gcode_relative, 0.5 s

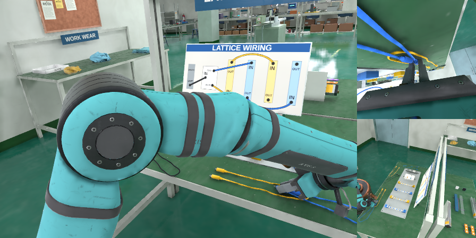R 627 -425 13, 35 67 -65, -88 47 0, 11. Camera -28 -393 503, 85 36 -39, 35 -93 -9

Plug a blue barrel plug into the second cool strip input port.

G91 G1 X5.2 Y-1.7 Z10.6 A-2.3 B0.8 C2.0 S0.0
